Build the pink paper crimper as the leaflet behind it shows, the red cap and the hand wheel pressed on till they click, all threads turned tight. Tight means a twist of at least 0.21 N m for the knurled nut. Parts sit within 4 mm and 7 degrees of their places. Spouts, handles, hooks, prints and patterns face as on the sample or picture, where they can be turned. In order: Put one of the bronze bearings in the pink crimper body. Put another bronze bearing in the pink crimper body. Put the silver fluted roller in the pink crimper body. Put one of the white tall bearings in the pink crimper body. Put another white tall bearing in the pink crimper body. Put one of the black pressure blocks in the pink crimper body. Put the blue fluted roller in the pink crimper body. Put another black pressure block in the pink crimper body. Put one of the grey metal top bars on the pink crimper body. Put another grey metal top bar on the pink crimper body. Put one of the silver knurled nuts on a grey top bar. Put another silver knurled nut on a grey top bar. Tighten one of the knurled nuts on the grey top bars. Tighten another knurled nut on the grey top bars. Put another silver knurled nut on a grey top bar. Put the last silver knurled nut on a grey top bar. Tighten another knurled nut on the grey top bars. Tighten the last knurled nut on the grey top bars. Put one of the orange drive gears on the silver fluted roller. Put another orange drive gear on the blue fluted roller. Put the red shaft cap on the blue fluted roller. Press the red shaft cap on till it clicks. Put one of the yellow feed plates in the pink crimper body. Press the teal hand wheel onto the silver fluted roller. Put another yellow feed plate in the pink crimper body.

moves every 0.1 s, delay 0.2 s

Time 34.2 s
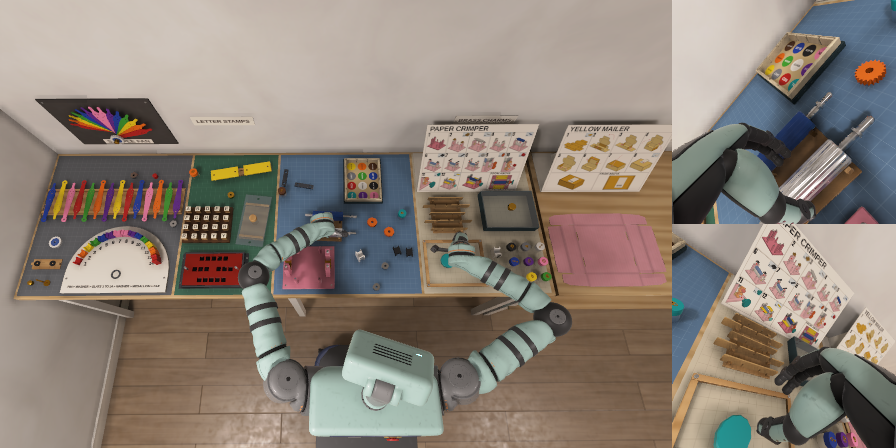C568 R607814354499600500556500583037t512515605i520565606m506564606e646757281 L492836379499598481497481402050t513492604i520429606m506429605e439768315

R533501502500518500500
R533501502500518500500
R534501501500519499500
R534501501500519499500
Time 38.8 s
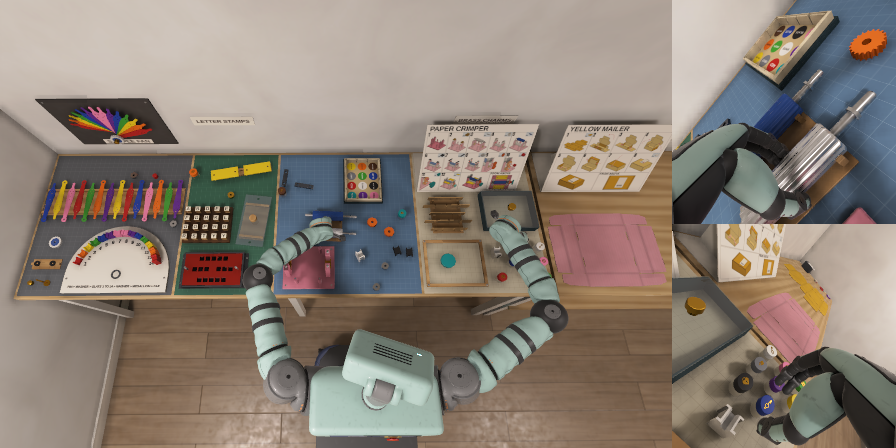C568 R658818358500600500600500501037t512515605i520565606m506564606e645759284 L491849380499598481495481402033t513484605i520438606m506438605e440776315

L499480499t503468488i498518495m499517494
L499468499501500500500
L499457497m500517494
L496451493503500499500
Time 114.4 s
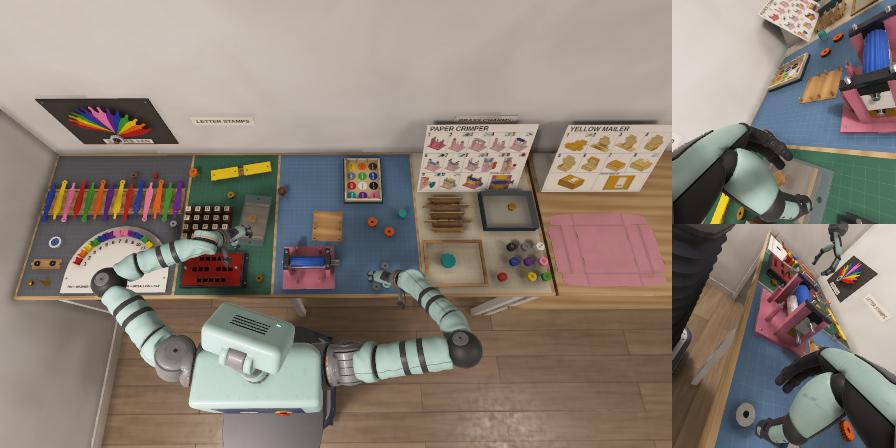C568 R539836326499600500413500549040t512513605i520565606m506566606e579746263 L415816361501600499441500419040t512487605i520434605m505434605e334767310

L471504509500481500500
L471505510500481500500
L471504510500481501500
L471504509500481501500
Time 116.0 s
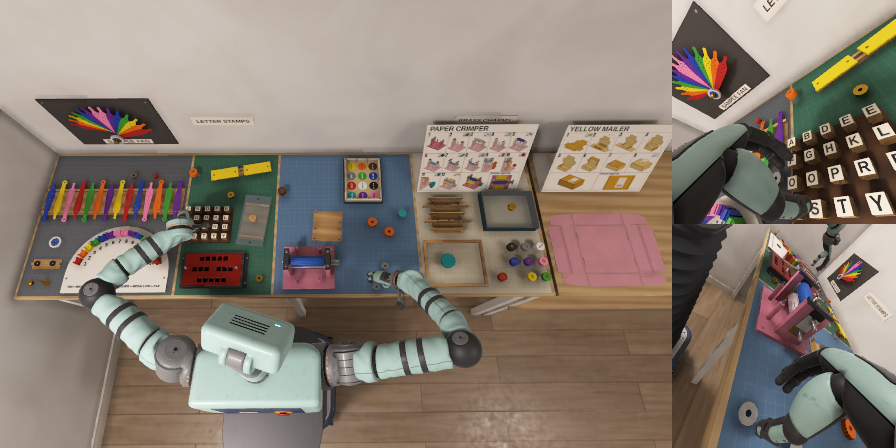C568 R539836325500600500413500549040t512513605i520565606m506566606e579746263 L363825380502600500553499415040t512487605i520434605m505434605e328767303

L472501509501481501500
L471502509501481501500e507501509
L471502510500482501500e509501511
L472503509500482500500
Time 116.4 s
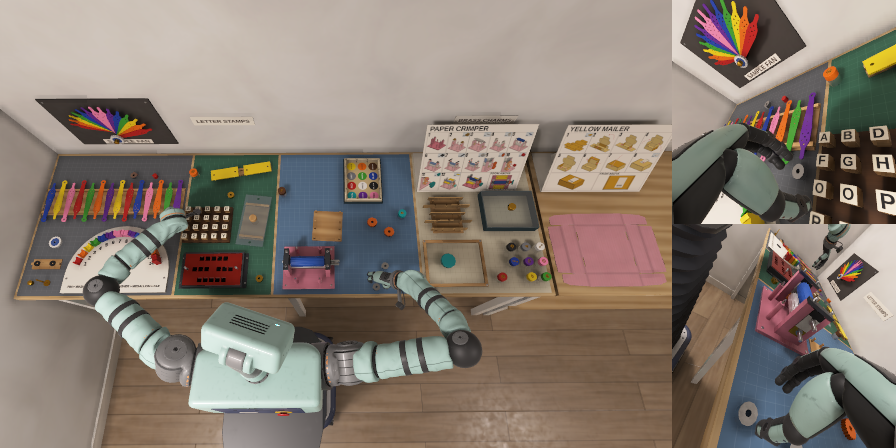C568 R539836325500600500413500549040t512513605i520565606m506566606e579746263 L351826385501600500575499434040t512487605i520434605m505434605e330768305

R500499499 L474504509500481500500
L480510506500481501500
L488516503500482501500
L495519501501484501500
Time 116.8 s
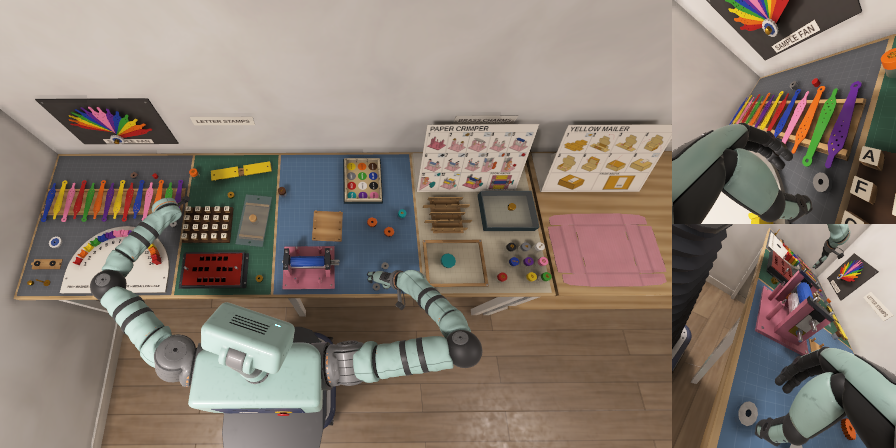C568 R539836325500600500413500549040t512513605i520565606m506566606e579746263 L338828390501600499591499459040t512487605i520434605m505434605e334769310

L499517500501488501500
L500509499500494500500
L500502498500498500500
hold
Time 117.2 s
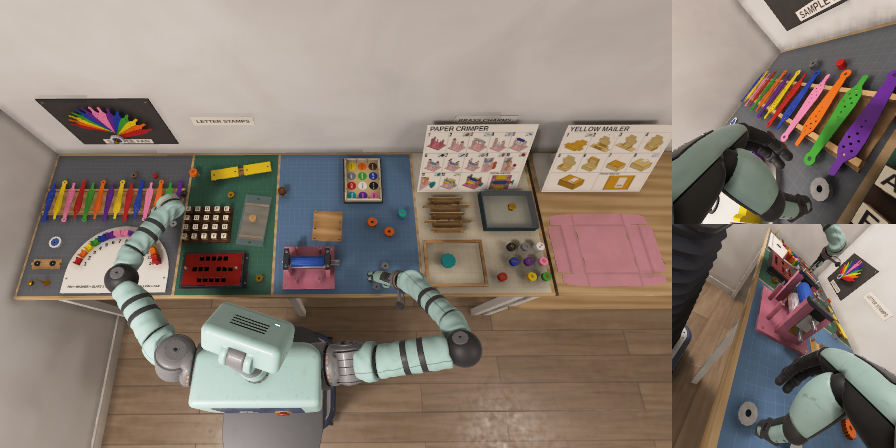C568 R539836326500600500413500549040t512513605i520565606m506566606e579746263 L335836391500600500598500482040t512487605i520434605m505434605e340774315

L500498499
hold
hold
hold
R501498499 L501498500
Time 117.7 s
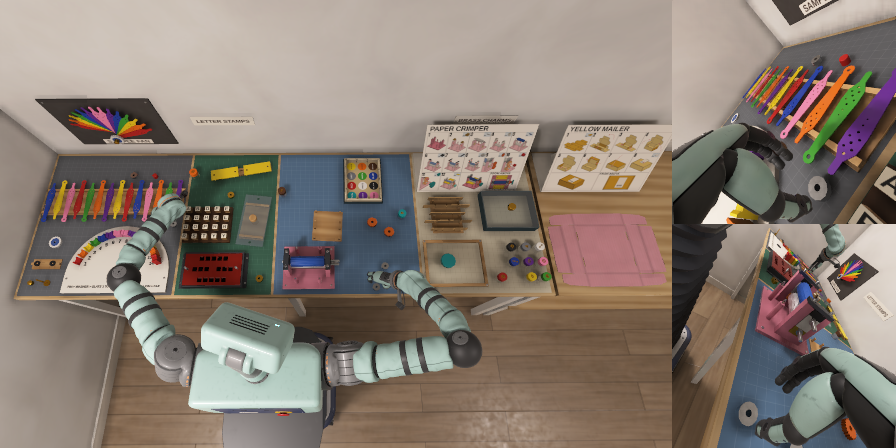C568 R539836326500600500413500549040t512513605i520565606m506566606e579746263 L335837391500600500599500483040t512487605i520434605m505434605e340775316

hold
hold
hold
R500506498 L499506498
R499515498 L498515498
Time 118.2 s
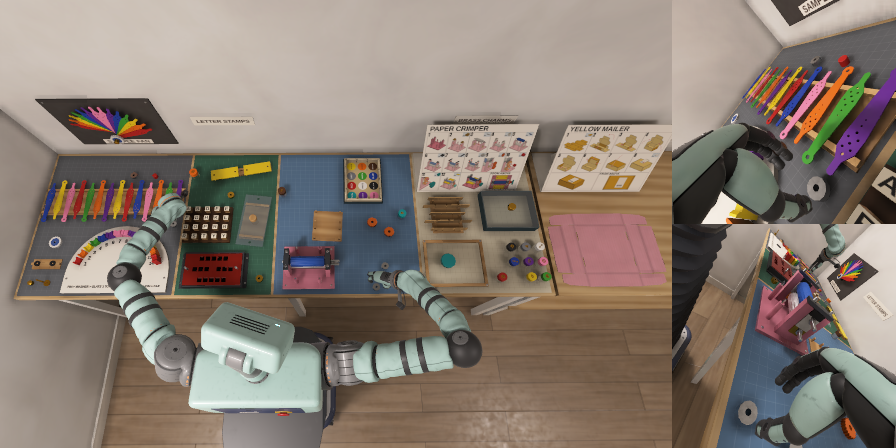C568 R539836326500600500413500549040t512513605i520565606m506566606e579746263 L335837391500600500599500483040t512487605i520434605m505434605e340775316

R499524499 L498523498
R499529499 L499527498
R500524499501500499500 L500523498
R500516498 L500515498
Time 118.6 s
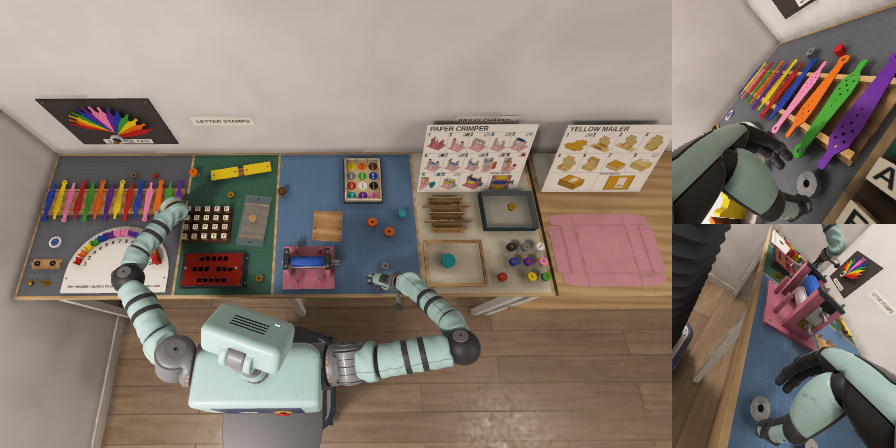C568 R539845325500600500413500549040t512513605i520565606m506566606e581752264 L335845391500600500599500483040t512487605i520434605m505434605e341778316

R500507498 L499506498
hold
hold
hold
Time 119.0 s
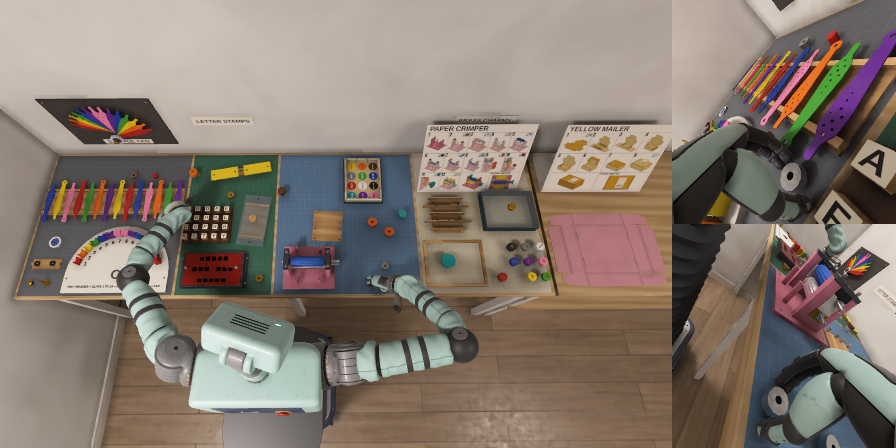C568 R539851325500600500413500549040t512513605i520565606m506566606e583759266 L335851391500600500599500483040t512487605i520435605m505434605e343782317

R500499499t500505500i500497500m499496500 L500500500t501496500i500503500m500503500
Rt500508500i500494500m499494500 Lt501493500i500505500m500505500
R500499499m500494500 Lm500505500
Rt500506500i500494500m500494500 Lt500495500i500504500m500505500
Rt500506500i500494500m500494500 Lt500495500i500504500m500505500
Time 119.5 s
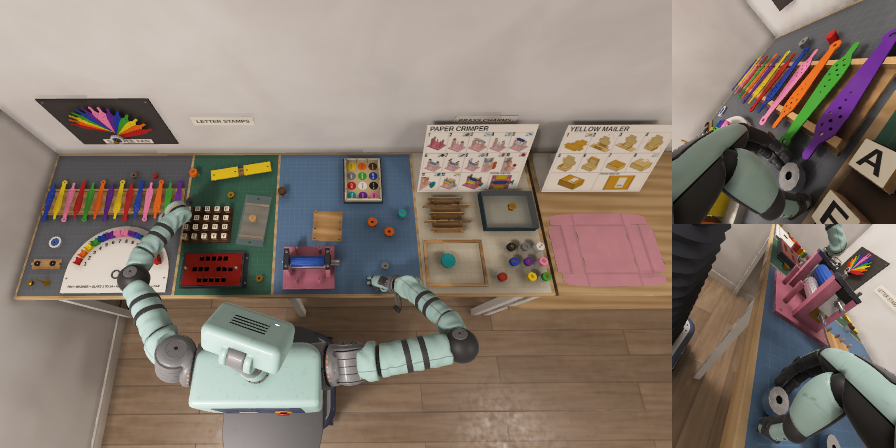C568 R539851325501600500413500549033t513517605i520563606m505563606e583759266 L335852391500600500599500483034t513484605i520437605m505437605e343783317

Rt500505500i500494500m500494500 Lt500495500i500504500m500505500
Rt500500499i500499499m500493499 Lt500495500i500504500m500505500
Rt501508498i499496499m500496498 Lt500499499i499500500m500501499
Rt502517495i499493498m500494497 Lt500491497i499503499m500504498
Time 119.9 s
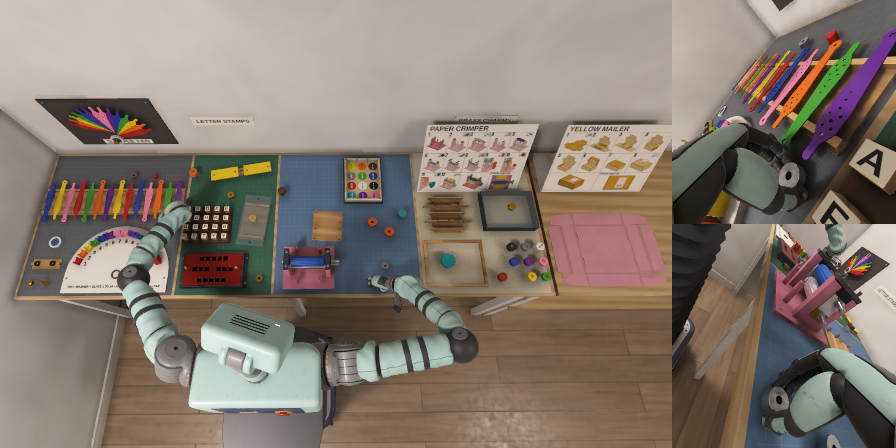C568 R539851325501600500413500549022t512522605i520557606m505557606e583760266 L335852391500600500599500483024t513478605i520442605m505442605e343782317

Lt501484495i499506498m500507497
Ri499493498 Lt502480493i499509497m500509496
Ri499492498 Li499509498
Lm499510497
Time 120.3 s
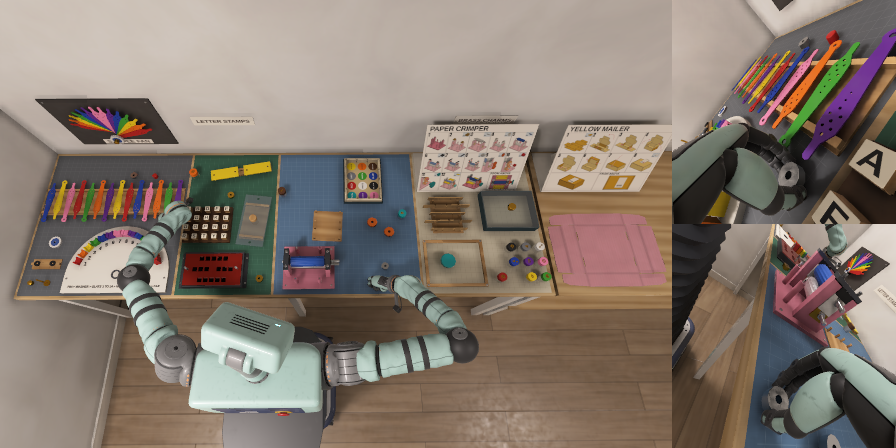C568 R539852325501600500413500549020t513523605i520556605m505555605e583760266 L335852391500600500599500483021t513477604i520442605m505443605e343783317

Rt501516495m499493497 Lt501482494
L499499498
Ri499491497
Rt502516495
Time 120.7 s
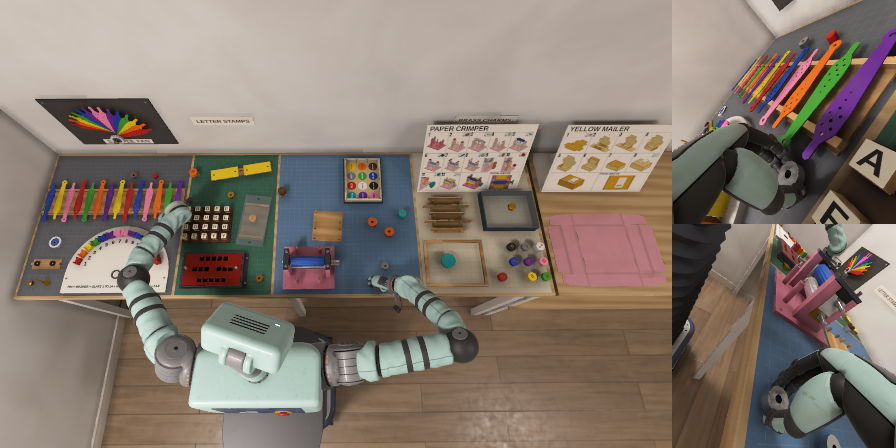C568 R539852325501600500413500549020t513523605i520556605m506555605e583760266 L335852391500600500599500483019t514475604i520443605m505443605e343782317

Rt502517495
L500498499
Ri498490497
R499494499t502518494m500493497 L500494499
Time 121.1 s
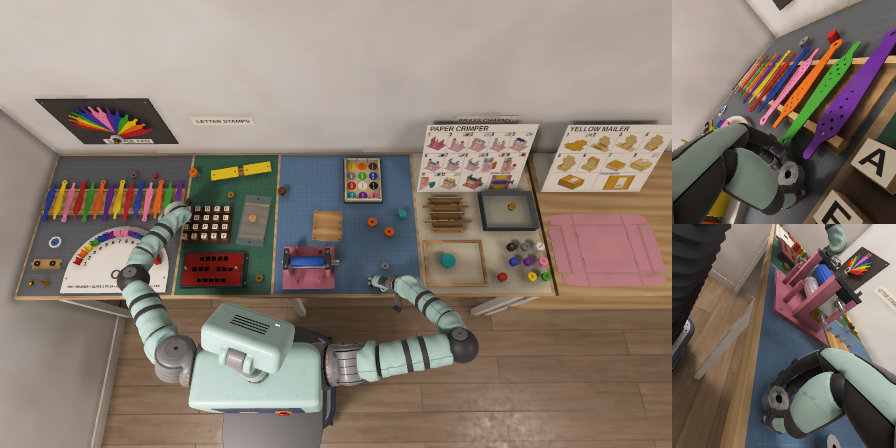C568 R539852325501600500413500549019t512524604i521556605m505554605e583760266 L334852391500600500599500483019t513475604i520443605m504444605e343783317

R499486499 L500487498
R500475499t502519494 L500476498500501500500
R500465498500499500500i498489497m500492497 L499465498500503500500
R497456499500497501500t502519493 L500460499500508500500
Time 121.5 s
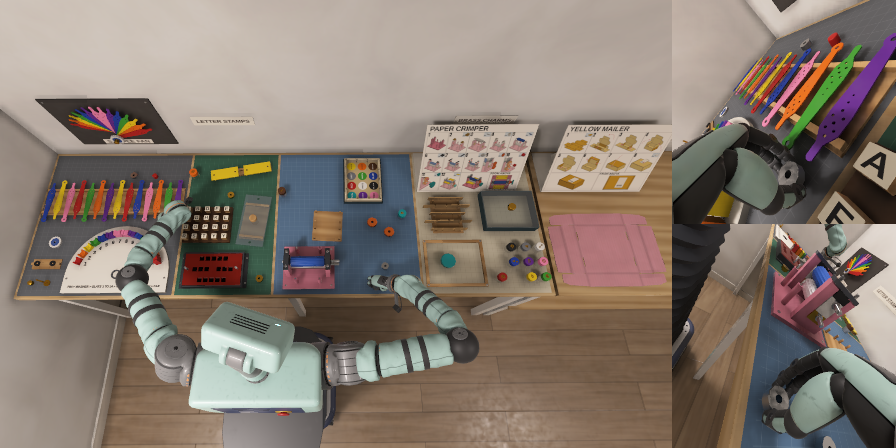C568 R539849326501600500413500549019t512524604i520556605m505554605e582757265 L335849391500600500599500483019t513475604i521443605m504444605e342781316

R493451501500494501500t502520493 L500461499500514500500e487477490
R482455506500492500500 L504466497500517500500
R466465512499492500500 L512475494500518500500
R457472516499492501500 L519482491500519500500
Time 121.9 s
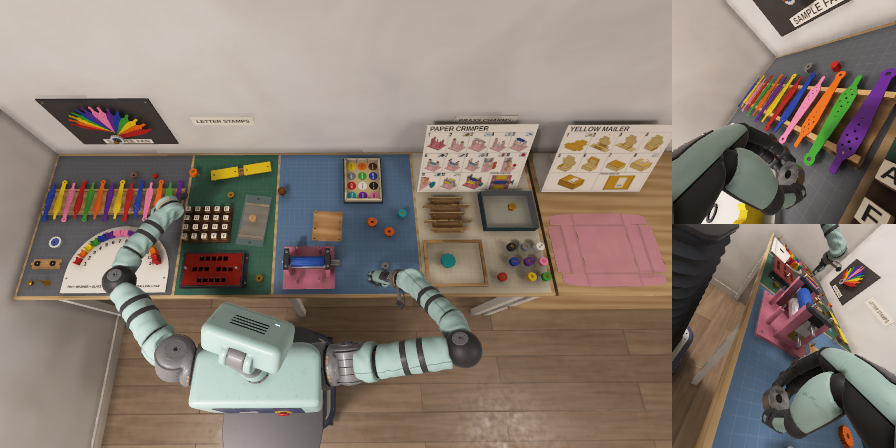C568 R537831326500600501411500545019t512524604i520556605m505554605e578743262 L335833390500600500596500471019t513475604i521443605m504444605e337772313

R455475517500491501500e509543527 L526488489500519500500
R454477517500492501500e503544538 L529491488500518499500t500483494i498510497m501509496
R452478517500492501500 L529492487500518499500
R451480517500492500500 L530493486500518499500
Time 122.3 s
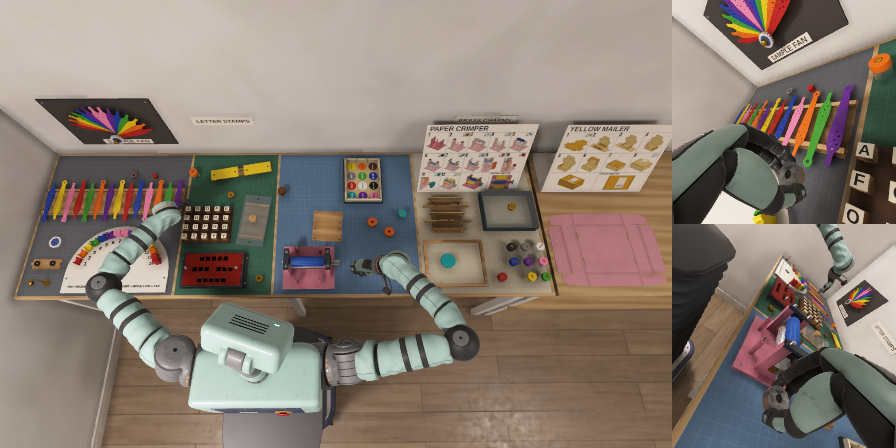C568 R522819332500600499406500535019t512524604i520556605m505554605e581754269 L341826388499600500585501448019t513475604i521443605m504444605e331767307

R450483517500492500500 L530493487500519500500
R449487518500492501500 L529492487500519500500
R449491518500492501500 L530492487500518499500
R450494517500492501500 L530492487500518499500
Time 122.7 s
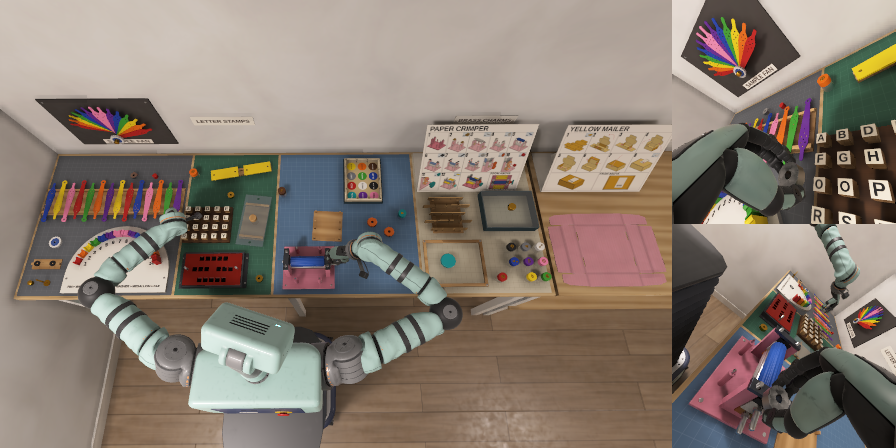C568 R498810341501600499402501520019t512524604i520556605m505554605e576769291 L356822382500600501565501424019t512476604i520443605m505444605e328765303

R453495516501492501500 L530492487500519499500
R461496513501494501500 L530492486500519499500
R473498509500496501500 L530492486500518500500
R485498504500498501500 L531492487500518500500
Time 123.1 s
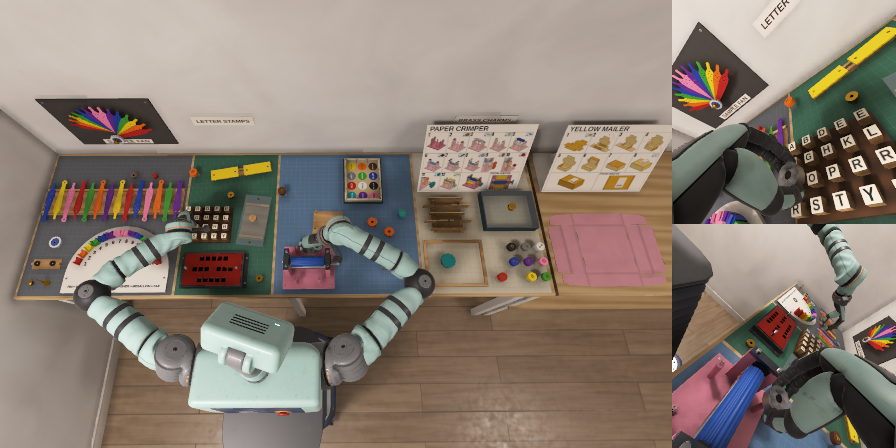C568 R479807349500600498400501509019t512524604i520556605m505554605e560775313 L368820377500600501544501410019t512476604i520443605m505444605e327763300

L531492487500519499500
R501499499 L531492487500519499500
L530492487500518500500t503482495
L530492487500518499500
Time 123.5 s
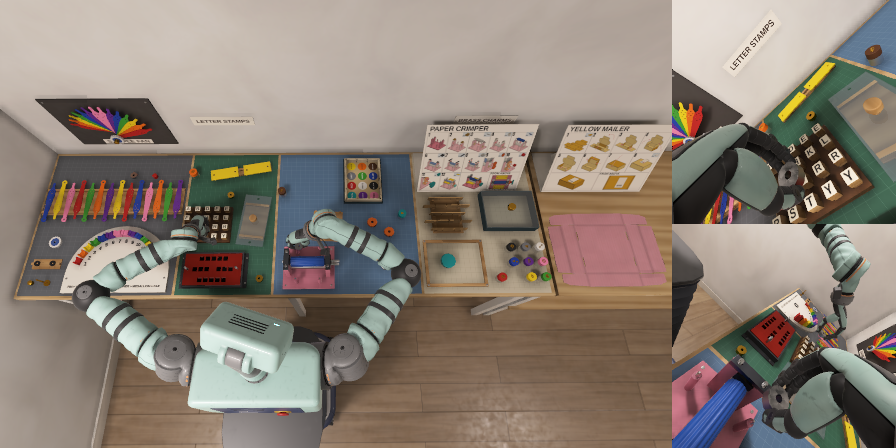C568 R468807352500600498400500504019t512524604i520556605m505554605e553776319 L383817371501600502512502401019t512476604i520443605m505444605e327763300

L530492487500518499500
L530492487500519500500
L530491487500519500500
L530491487500518499500
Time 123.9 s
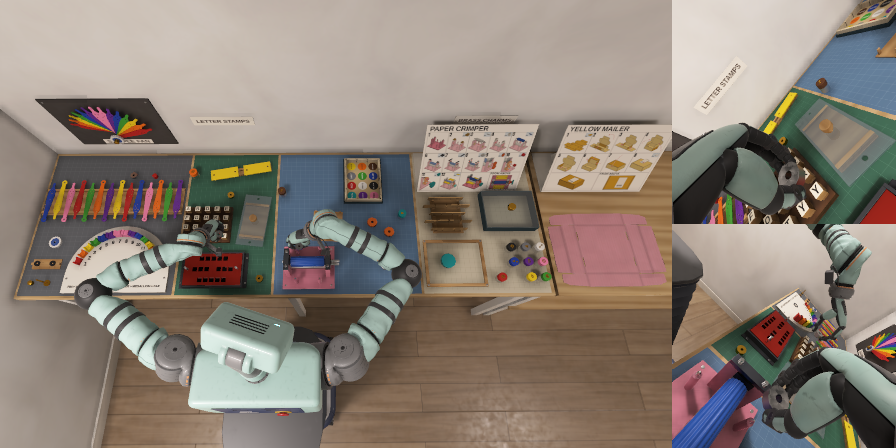C568 R468807352500600499400500504019t512524604i520556605m505554605e553776319 L394814366501600502488502401020t512476604i520443605m505444605e328763302

L530492487500518499500e507499510
L530492487500519500500
L530492487499519500500
L530492487500518499500
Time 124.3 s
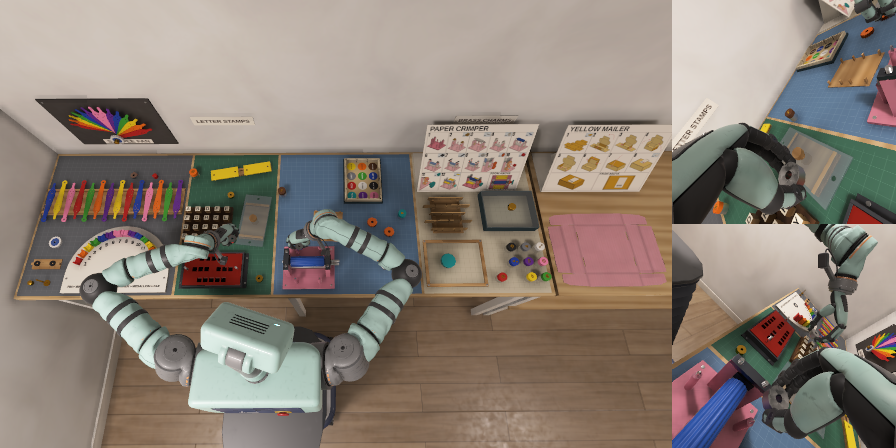C568 R468807352500600499400500504019t512524604i520556605m505554605e553776319 L408811360502600501460502408020t513476604i520443605m505444605e331763306

R500498499 L530492487500518499500
L527492488500517499500
L521493490500513500500
L514495493500508500500
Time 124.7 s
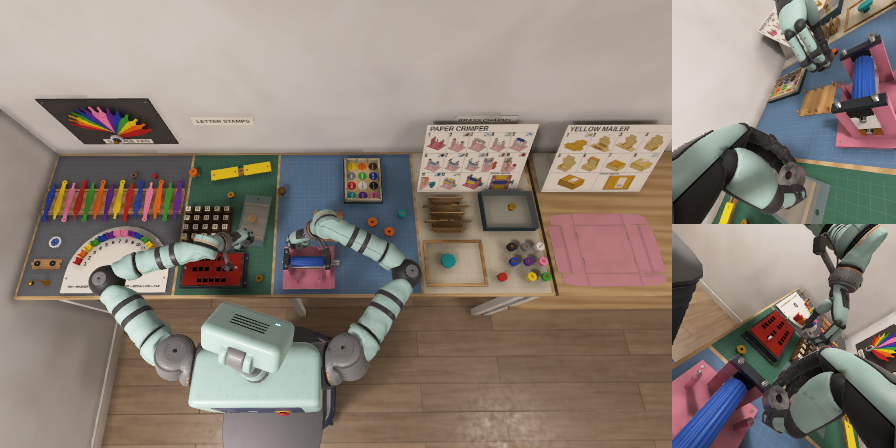C568 R468807352500600499400500504019t512524604i520556605m505554605e553776319 L423808354502600500433502426020t513476604i520443605m505444605e336763312

hold
L501499499500501499500
L499499499
hold
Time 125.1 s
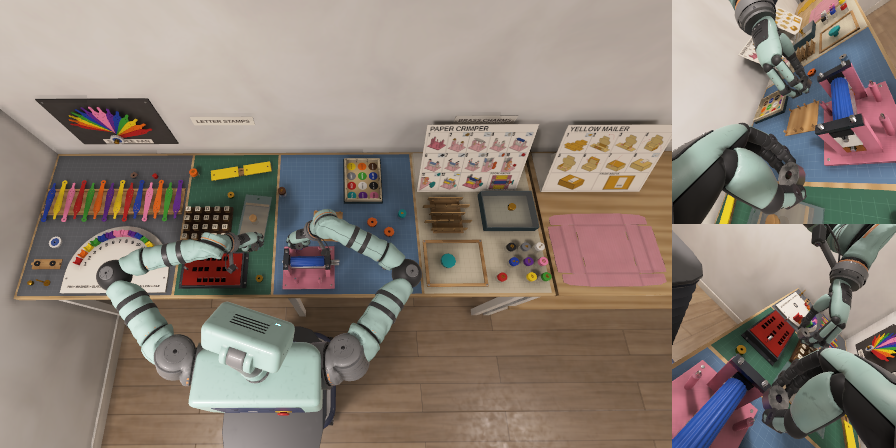C568 R468807352500600499400500504019t512524604i520556605m505554605e553776319 L429806351502600500423502436020t513476604i520443605m505444605e339764315

hold
B498496500
B492486500
Rt501519494i498487496 B485473501
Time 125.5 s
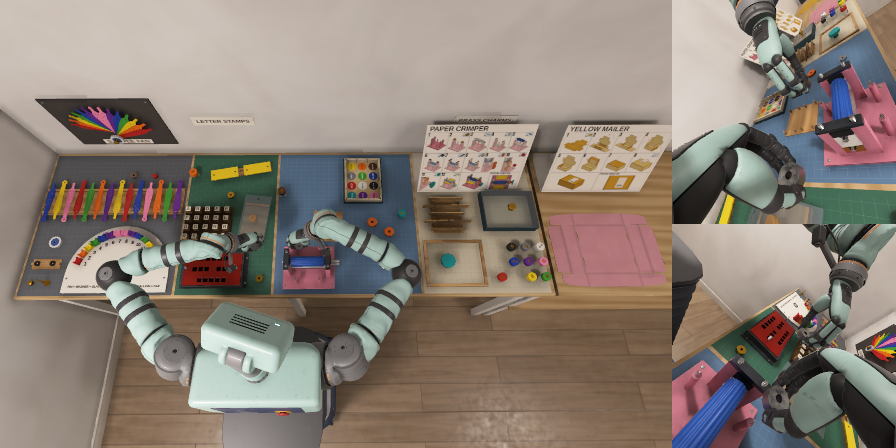C568 R468807352500600499400500504019t512524604i520556605m505554605e553776319 L429806351503600500423502436020t513476604i520443605m505444605e339764315

B480462501
B477457501
B478459501
B482467501
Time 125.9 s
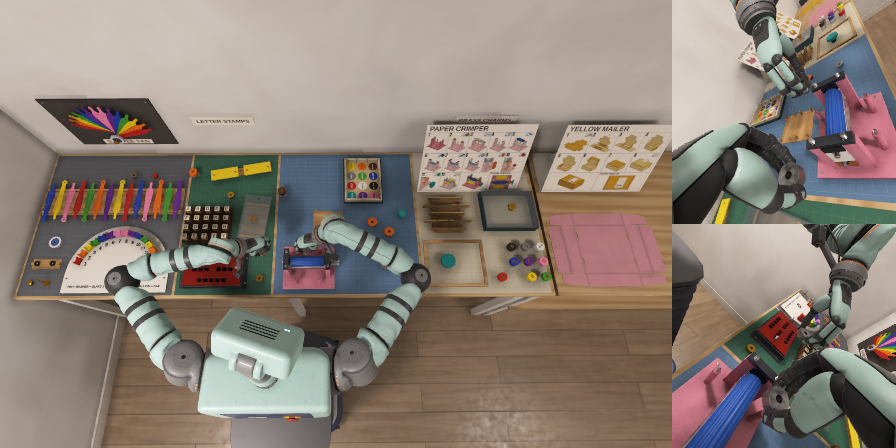C568 R478807347500600498400500504019t512524604i519556605m505554605e565776313 L438807346504600500423503436020t513476604i520443605m505444605e350764309

B489480501
hold
hold
hold
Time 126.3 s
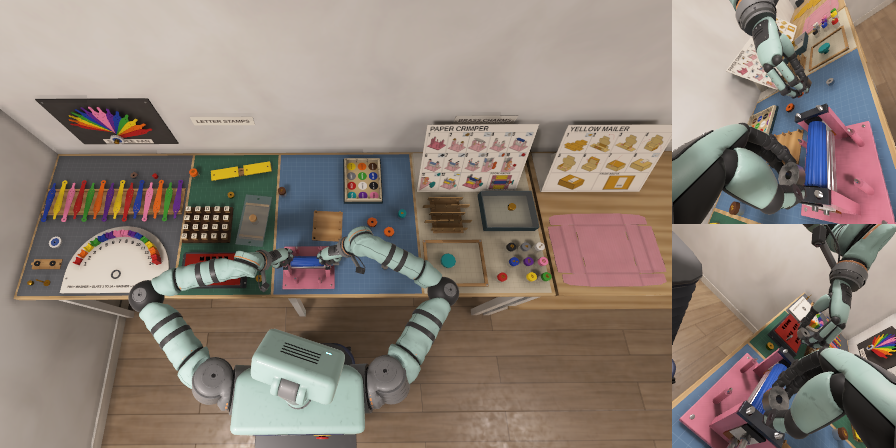C568 R495807338499600499400499503019t511524604i519556605m505554605e578776306 L456806337502600500424502436020t513476604i520443605m505444605e364764300

hold
hold
hold
hold
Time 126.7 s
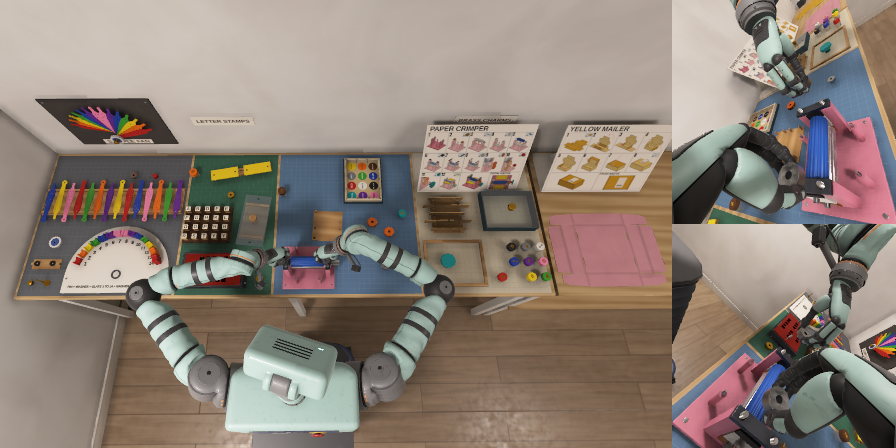C568 R492807340500600498400500503019t511524604i519556605m505554605e578776306 L453807338503600500424502436020t513476604i520443605m505444605e364764301

hold
hold
Lt503482494m499508497
R501500498 L501500498
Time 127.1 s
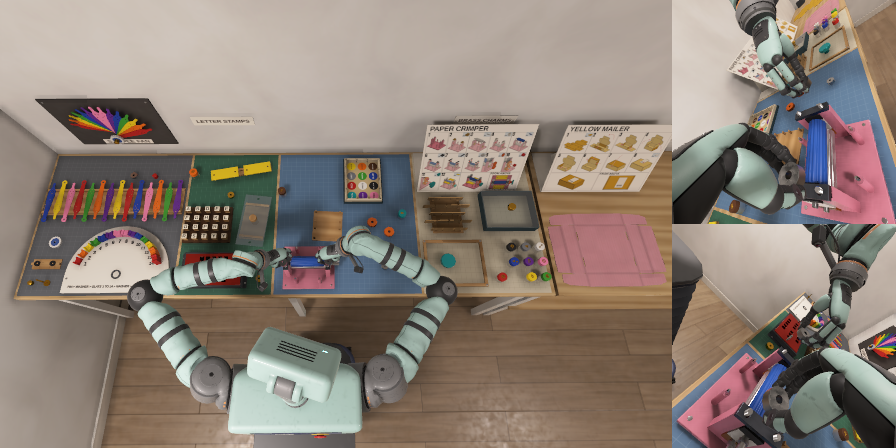C568 R493807339500600499400500503019t511524604i519556605m505554605e578776306 L454806338503600500424502436020t513476604i520443605m505444605e364764301

R501504498 L501504499
R500509499 L501510499
R499516500 L501516500
R499518500t503520493i499488496m501493497 L500518500
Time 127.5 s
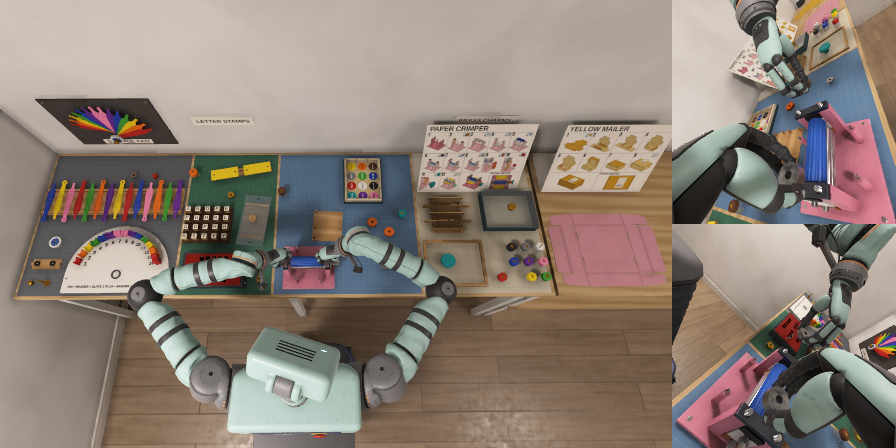C568 R493808339500600499400500503019t511524604i519556605m505554605e578777305 L454808338503600500424502436019t514476604i520443605m504444605e364765301

R500514499 L500514499
R500508498 L501508499
L500503498
hold
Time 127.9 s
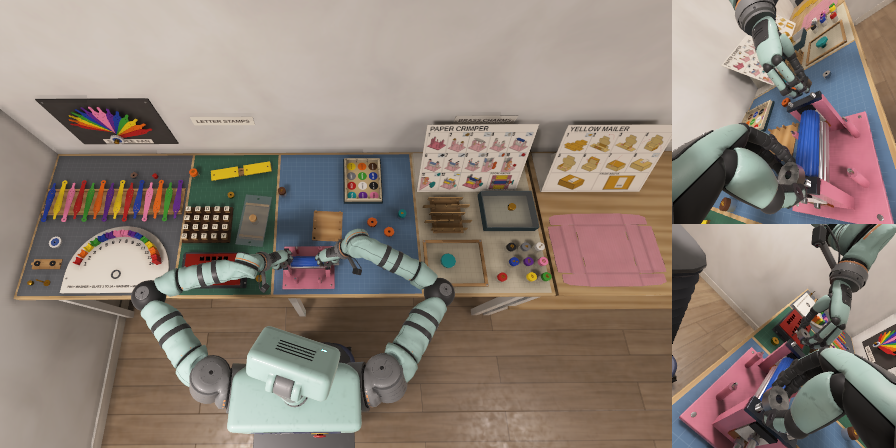C568 R493815339500600498400500503019t511524604i520555605m506555605e578782305 L454815338503600500424502436019t514476604i520443605m504444605e364769301

R500499499 L500498499
hold
hold
Lt501482494m501508497
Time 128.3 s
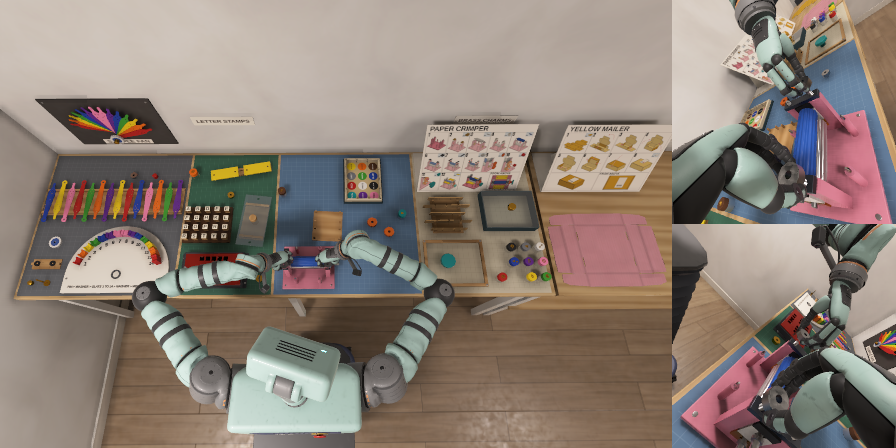C568 R493816339500600499400500503019t511524604i520555605m506555605e578782305 L454816338503600500424502436019t514476604i520443605m504444605e364770301

R500499499500499501500t504520493m499492497 L500500500499500501500
R499501500 L501502501498500502500
R499503500 L501503501
R500504499 L500504500
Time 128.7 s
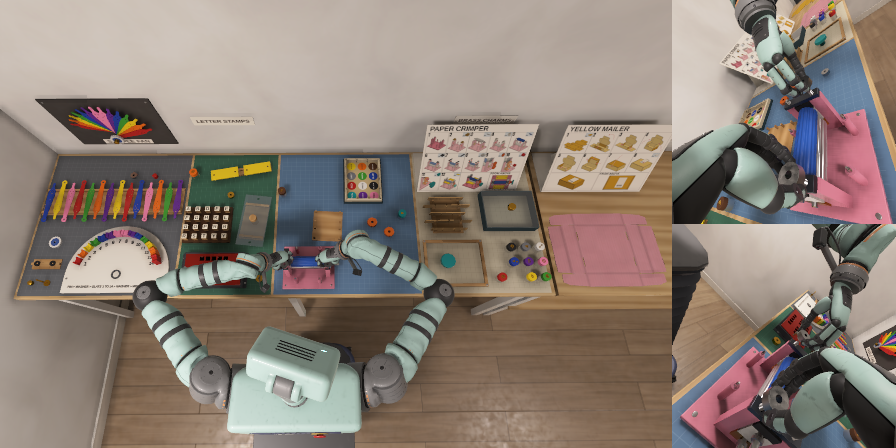C568 R493817339499600498400499502019t512524604i520556605m506555605e578783305 L454817338502600499424501435019t514476604i520443605m505444605e364770301

R500503499 L500504499
R500502499 L500503498
R500501499 L500501499500500500500
R500500499
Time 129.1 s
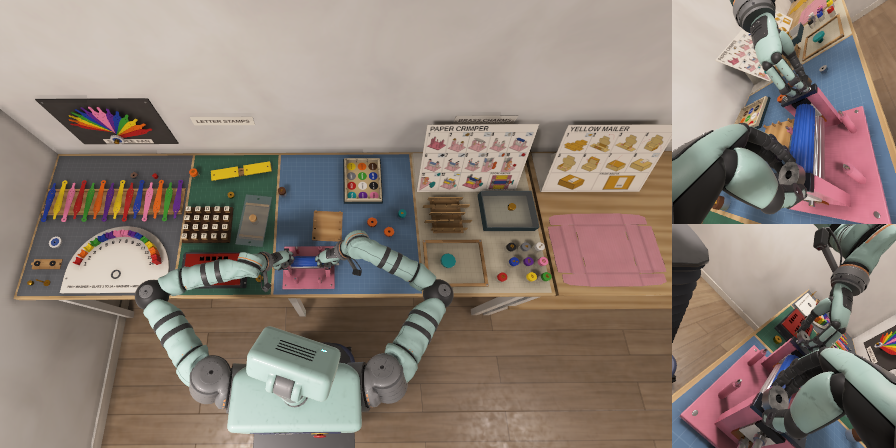C568 R492819339499600498400499502018t512524604i520556605m505554605e578784304 L454819339501600498424500436019t514476604i520443605m505444605e365771302

hold
hold
R500499499499521500500 L500500499500520500500t500482494
R500500499499541499500 L500500499500541500500
R500499499499547499500 L499500499500548499500
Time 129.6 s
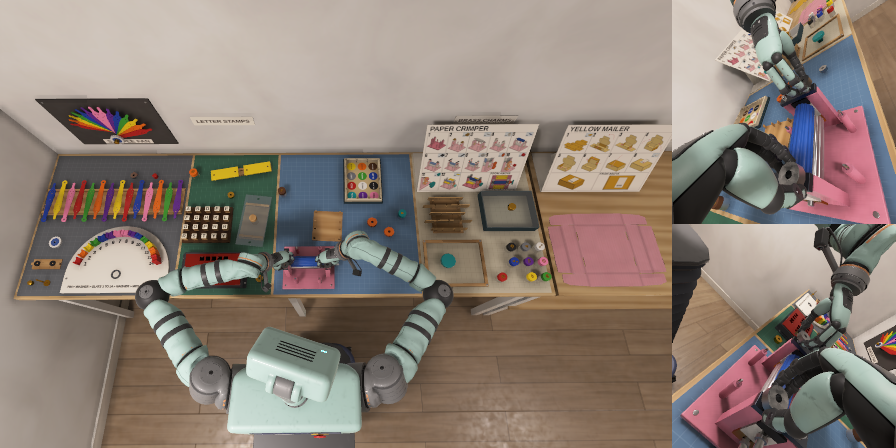C568 R493819339499600498400499502018t513524604i521556605m505554605e578784304 L454819339501600498424500436019t514476604i520443605m505444605e365772302

R500499499499548499500e500494502 L499500499500549498500
R499500499500549499500 L500499499501549498500
R499499500500545500500t503515495i498490497m500495498 L500499499501545498500t501487496i499508498m500507498
R499499500500528500500t501506499i499497500m500499500 L500499499500529499500t501496499i500503499m500502499
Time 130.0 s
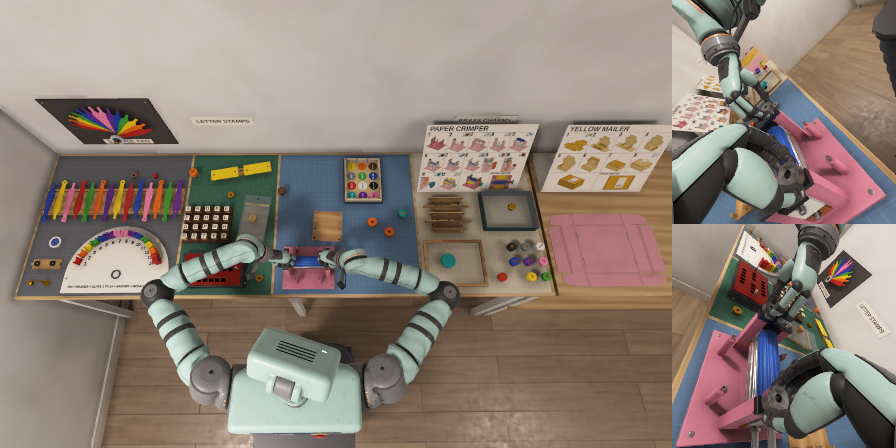C568 R493819339499600497424501565018t512524604i521556605m505554605e581780303 L454819339501600497400501498019t512475604i520443605m505443605e368775304

R499499500500511499500t500501500i500501500m500501500 Lt500501500i500499500m500499500
R499496499501502499500t500501500i500503500m500502500 L501498499502502501500t500501500i500498500m500499500
R499495498502499499500t501500499i500503500m500503500 L501496499503499502500t500501500i500498500m500498500
R499496498502492499500t501500499i500504500m500503500 L501496499502492501500t500502500i500498500m500498500
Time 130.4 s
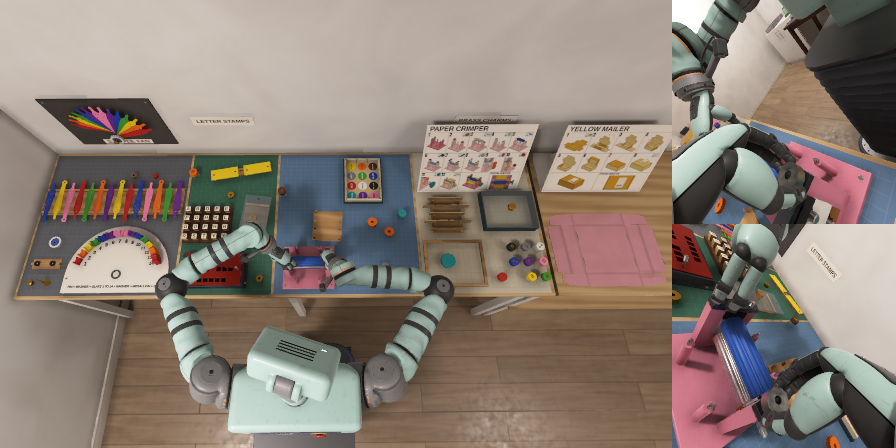C568 R493819339498600498459501591021t512521605i520555605m505554605e577778307 L454819339501600498409502540021t512477604i521442605m505443605e375778309

R499497498501483499500t501496499i500506500m500506500 L500497499501483500500t500507500i500495500m500495500
R500498498500471500500t501493500i500506500m500507500 L500498499500472500500t500508500i499495500
R500499499500463500500 L500499499500464500500t500506500i499497500
R500499500501475500500t500497500m500504500 L500499499500460500500t500502500
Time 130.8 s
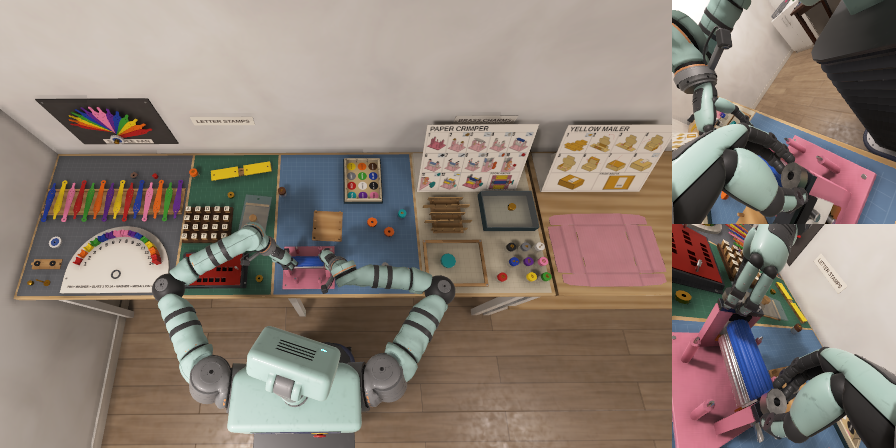C568 R492818339500600500447500585027t512519604i520560605m505558605e578778306 L455819339500600501404500529028t512480604i521439605m505440605e373777308

R500498499500491501500 L500498499500459500500m501499500
Rt500501500 L500498498500459499500
L500498499501462499500e499495499
L500498500501476499500
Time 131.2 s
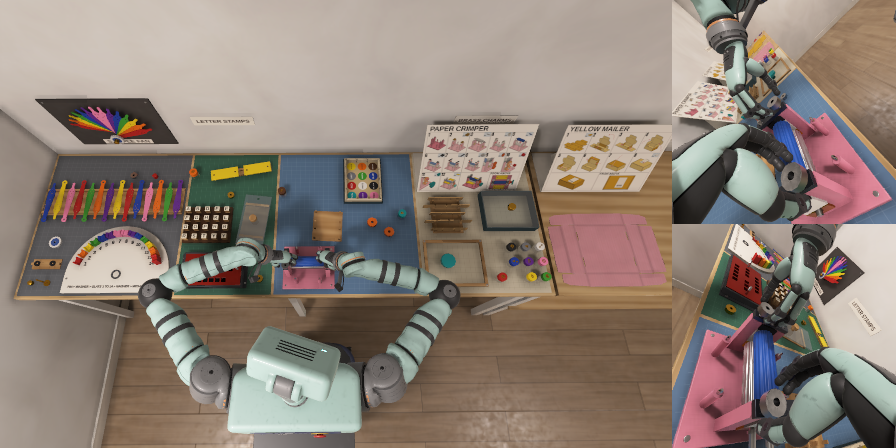C568 R492818339499600500421499561037t513514604i520564605m505564605e582779303 L455819339499600500405499470036t512485604i520436605m505437605e366771303

hold
hold
hold
hold
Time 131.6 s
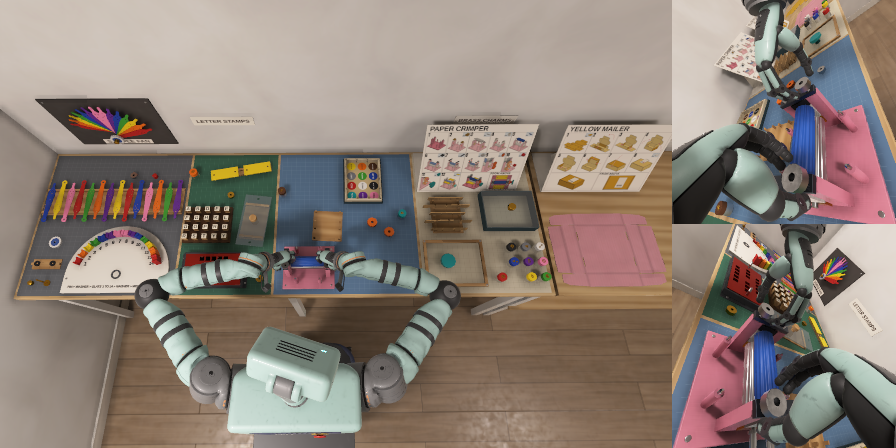C568 R492818339499600500421499561037t513515604i520564605m505564605e582779303 L455819339500600501422501438036t512485604i520436605m506436605e366770303

L504499501
L507499504
L504499511500500501500
R500499500 L502499517
